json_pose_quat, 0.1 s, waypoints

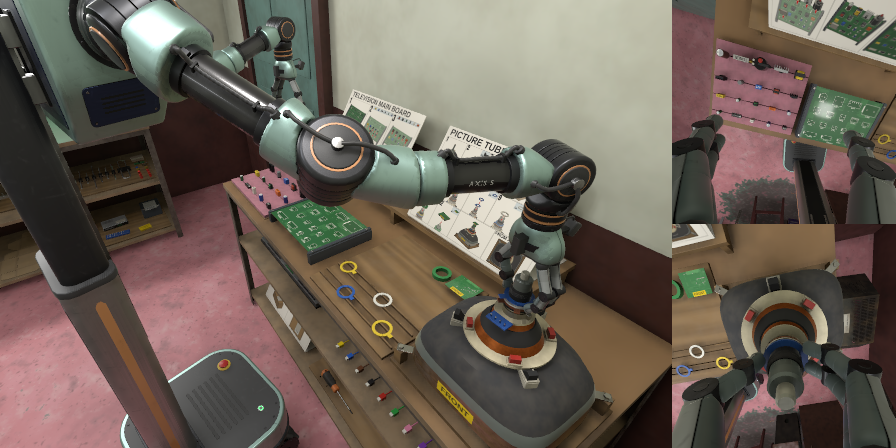R 421 -701 270, 0 0 -100, -34 -94 0, 40, tips 0 -29 145, 12 28 146, -12 30 146. L 656 236 360, 0 0 -100, 0 -100 0, 126, tips 0 75 145, 12 -74 147, -12 -74 147. Base. Camera -139 -849 760, 56 61 -56, 72 -69 -4
{"right": {"position": [0.421, -0.701, 0.270], "rotation": [0.002, 0.985, -0.170, 0.001], "gripper": 0.040, "thumb": [0.000, -0.029, 0.145], "index": [0.012, 0.028, 0.146], "middle": [-0.012, 0.030, 0.146]}, "left": {"position": [0.656, 0.236, 0.360], "rotation": [0.001, -1.000, 0.000, 0.001], "gripper": 0.126, "thumb": [0.000, 0.075, 0.145], "index": [0.012, -0.074, 0.147], "middle": [-0.012, -0.074, 0.147]}, "base": [0.000, 0.000, 0.000]}

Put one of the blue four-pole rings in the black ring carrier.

{"right": {"position": [0.421, -0.700, 0.267], "rotation": [0.002, 0.987, -0.162, 0.002], "gripper": 0.026, "thumb": [0.000, -0.010, 0.139], "index": [0.012, 0.013, 0.142], "middle": [-0.012, 0.014, 0.142]}, "left": {"position": [0.656, 0.237, 0.360]}}
